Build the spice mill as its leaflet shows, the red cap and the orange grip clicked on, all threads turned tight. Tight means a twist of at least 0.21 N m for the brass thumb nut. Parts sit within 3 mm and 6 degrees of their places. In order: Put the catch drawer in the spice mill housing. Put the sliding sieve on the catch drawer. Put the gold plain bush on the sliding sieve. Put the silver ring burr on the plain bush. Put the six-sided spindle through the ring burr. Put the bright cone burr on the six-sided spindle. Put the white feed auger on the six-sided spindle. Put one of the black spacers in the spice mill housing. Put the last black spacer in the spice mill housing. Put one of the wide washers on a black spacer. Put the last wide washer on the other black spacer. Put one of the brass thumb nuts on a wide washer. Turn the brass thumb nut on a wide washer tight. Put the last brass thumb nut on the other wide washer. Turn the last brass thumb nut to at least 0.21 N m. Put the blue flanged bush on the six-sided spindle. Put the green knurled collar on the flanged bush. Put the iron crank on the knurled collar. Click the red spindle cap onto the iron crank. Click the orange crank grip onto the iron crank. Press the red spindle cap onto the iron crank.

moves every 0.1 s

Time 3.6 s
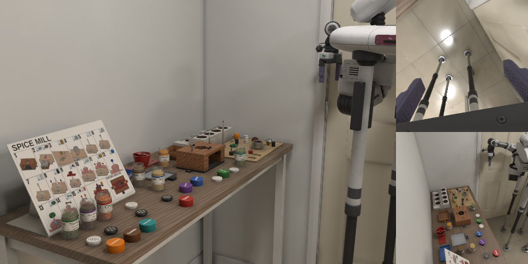C513 R653565777500600500578500562110e728539740

hold
Re500506506
Re499515514
Re498522520
Re498519517
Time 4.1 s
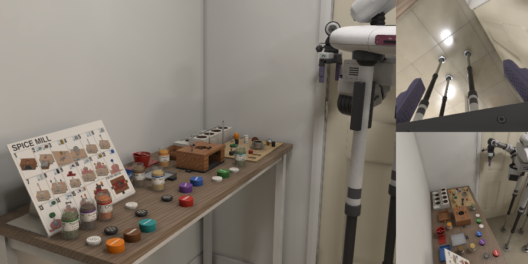C513 R653565777500600500578500562110e728544745

hold
hold
hold
hold
B500503500
B500507500
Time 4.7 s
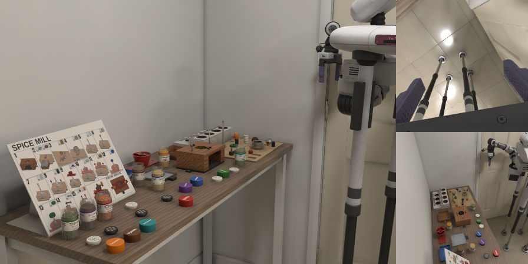C513 R653565777500600500578500562110e728546747

B500512500
B500517500
B499522500
B499526500
B499529500
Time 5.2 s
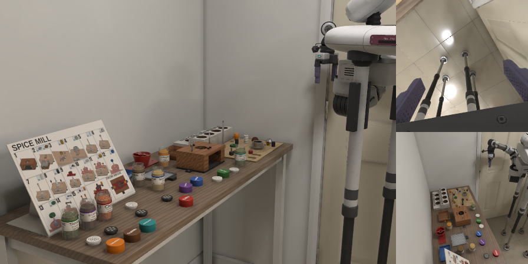C513 R646565771500600500578500562110e721546741

B500533500
B499536500
B499539500
B499541500
B499544500
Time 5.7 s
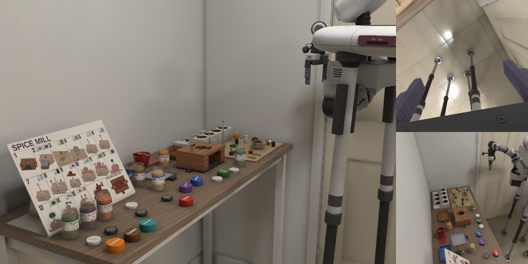C513 R632565759500600500578500562110e707546729

B499546500
B499547500
B499547500
B499547500
B499547500
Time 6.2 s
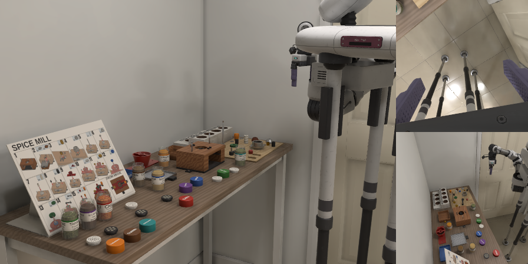C513 R614565744500600500578500562110e689546714

B499546500
B499544500
B499543499
B499541499
B499538500
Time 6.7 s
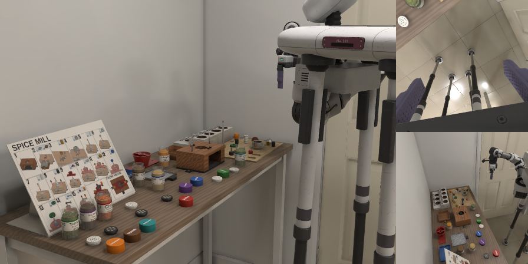C513 R597565729500600500579500562110e672546699

B499534501
B500531500
B500528500
B500524500
B499519500
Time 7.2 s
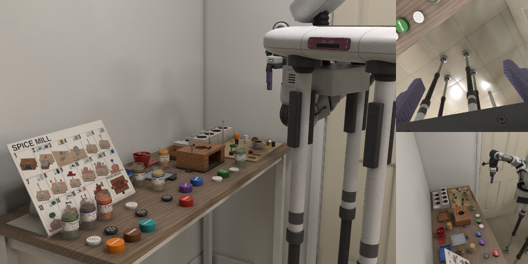C513 R585565720500600500578500562110e660546690

B499515500
B500510500
B500505500
hold
hold
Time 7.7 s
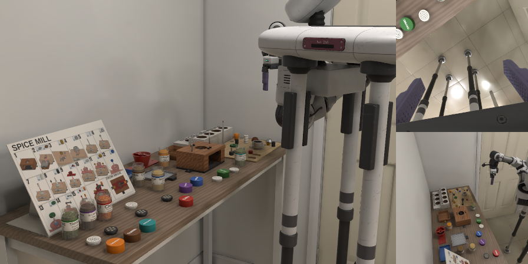C513 R581565717500600500578500562110e657546687

hold
hold
R499501500500500500460
R495506500500499500460e500494496
R490514500500497500460e499489494
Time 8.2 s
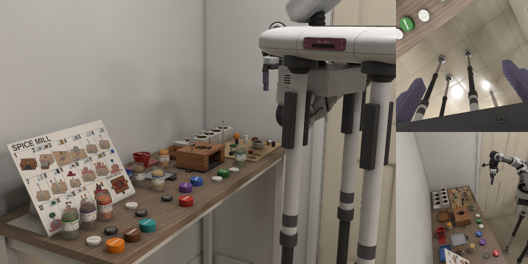C513 R581566717500600500578500562101e657546686

R482526500500495500460e496495502
R475536501500493500469e492505515
R469544502500492500500e488513525
R467546501500491500500e486514527
R467547500500491501500e483516528
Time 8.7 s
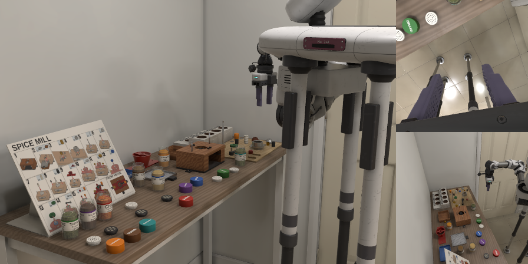C513 R568584717501600500570500571055e652548694

R467547500500491501500e481515528
R467548501500491500500
R466548501500491500500
R466548501500491501500
R467547501500492501500
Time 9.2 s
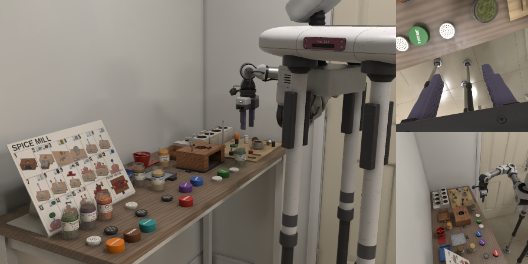C513 R551608718500600499558500581055e641556709

R470548501501492501500
R473550501501493500500
R483551501
R491549501500498500500
R498538500
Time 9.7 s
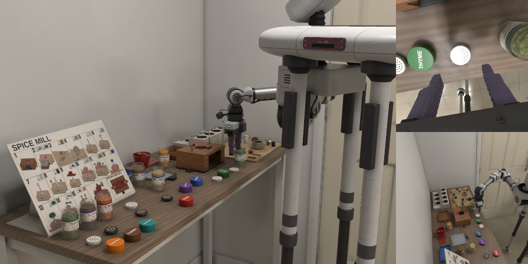C513 R540634718501600500550500587055e630567718

R500526500
R500513500
hold
hold
hold
R500508500
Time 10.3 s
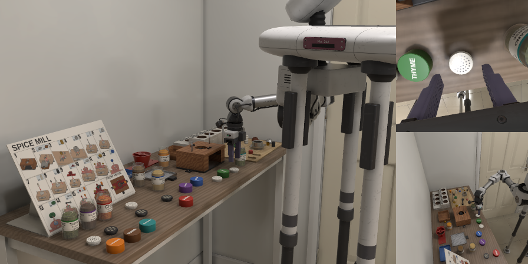C513 R540641718500600500550500587055e629571719

R500516500500500501500
R499523499
R500524499
R500522499
R500517500
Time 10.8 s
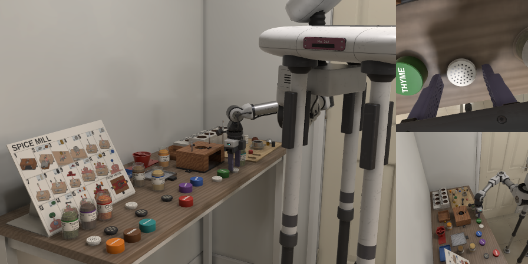C513 R540651718500600500550500587055e629576719

R500509500
hold
R500500500
R500500500500500500460
R500500500500500500460
R500500500500500500460
hold
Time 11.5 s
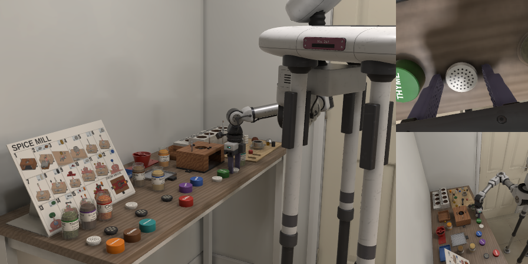C513 R540653718500600500550500587052e629577719

hold
R500500500500500500460
R500499500500500500490
R500495500500500500490
R502491499500500500490
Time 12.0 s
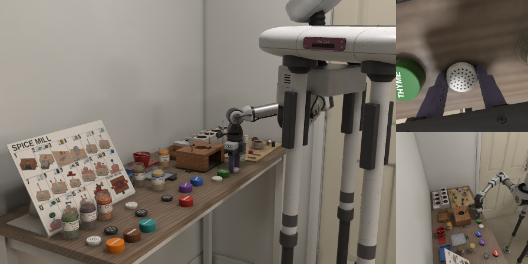C513 R540652718500600500550500587041e629577719

R506490497
R511493494
R511499494
R508505495
R504509497
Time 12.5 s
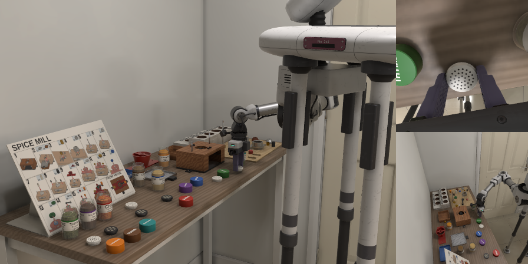C513 R544651715500600500550500587041e633575717

R502510498
hold
R500502500
hold
hold
R500500500500500500515
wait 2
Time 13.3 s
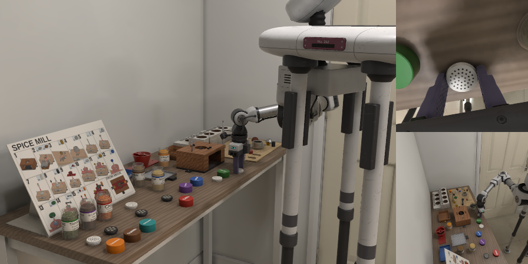C513 R545653715500600500550500587041e633576717

hold
hold
hold
R500496500
R500489500
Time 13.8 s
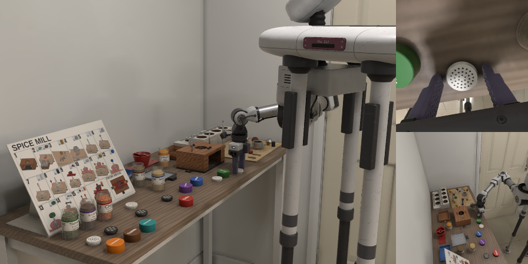C513 R545652715500600500550500587056e633576717

R500479500
R500468500
R500458501e501481497
R500451501500500499500
R501454504
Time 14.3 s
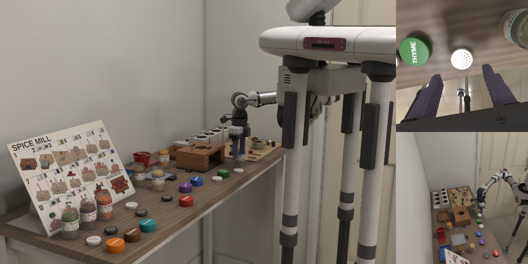C513 R544633715500600500550500587056e634568716

R502463510
R503478522
R505491536
R506500544500501500515
R507504546
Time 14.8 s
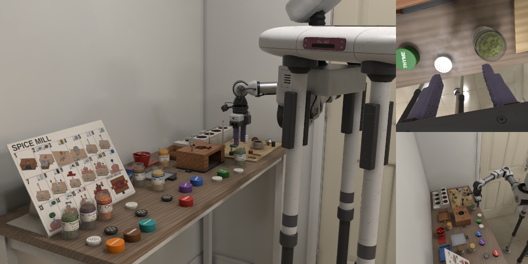C513 R547625730500600500550500586056e635563714

R506504540
R504503530
R502502518
hold
hold
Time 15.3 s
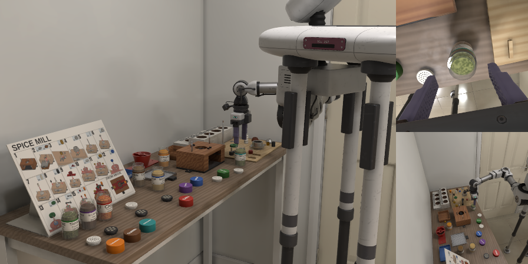C513 R549627741500600500550500586071e635565715

hold
R500502500500503500500
R501505500500506500500
R501509500500510501500
R501511500500512501500
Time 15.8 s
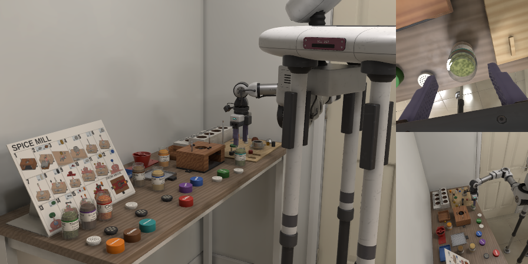C513 R549629741500600500559500581071e635566715

R501515500500510500500
R501518500500506500500
R500521500
R500522500500501500500
R500522500
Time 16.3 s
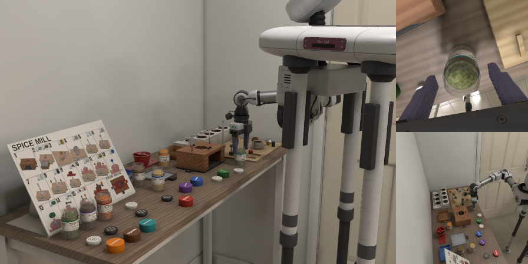C513 R549639741500600500565500576071e635570715

R500519500
R500511500
R500504500
hold
R500500500500500500460
R500500500500500500460
R500500500500500500460
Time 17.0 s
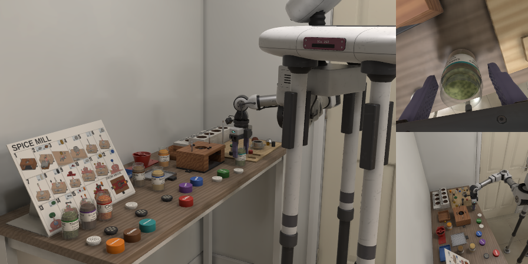C513 R549643741500600500565500576070e635572716

hold
R500500500500500500460
R500500500500500500490
R500499500500500500490
R501496502500500500490
R503493505
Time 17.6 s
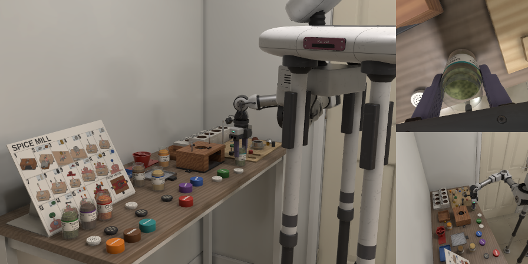C513 R549642741500600500565500576049e635572716

R506494511
R508498515
R507503512
R504506506
hold
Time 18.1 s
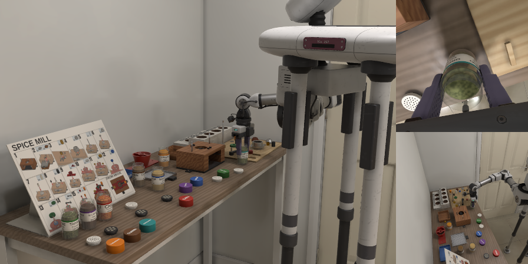C513 R552642746500600500565500576049e636572715

R501501501
hold
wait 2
R500500500500500500518
hold
hold
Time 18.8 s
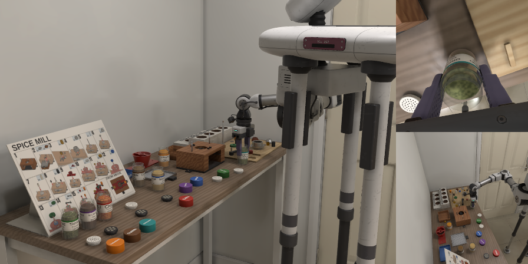C513 R552643747500600500565500576049e636572715

hold
hold
hold
R500496500
R500489500
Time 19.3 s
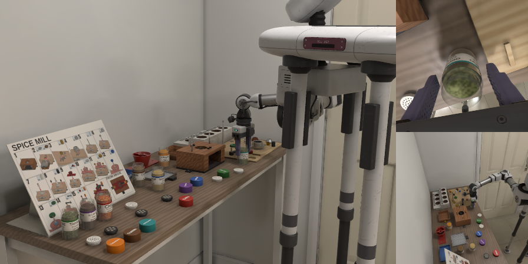C513 R552642747500600500565500576067e636572715

R499479500
R499471499
R498470497500504500500
R497477494500510500500
R492486489500519500500
